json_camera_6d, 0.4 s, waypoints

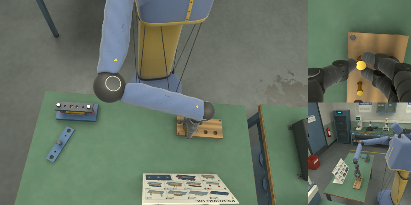R 194 160 1326, -8 40 91, 5 -91 40, 7, tips 0 -17 176, 15 13 178, -15 13 178. Base. Camera 1323, 7 -40 -91
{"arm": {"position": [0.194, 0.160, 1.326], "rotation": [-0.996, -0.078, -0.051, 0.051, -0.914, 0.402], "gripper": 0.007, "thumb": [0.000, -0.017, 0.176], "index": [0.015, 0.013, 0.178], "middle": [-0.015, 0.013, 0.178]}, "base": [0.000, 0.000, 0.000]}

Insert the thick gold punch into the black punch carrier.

{"arm": {"position": [0.190, 0.145, 1.294], "rotation": [-0.996, -0.077, -0.049, 0.051, -0.913, 0.406], "gripper": 0.000, "thumb": [0.000, -0.007, 0.172], "index": [0.015, 0.004, 0.175], "middle": [-0.015, 0.005, 0.175]}, "base": [0.000, 0.000, 0.000]}
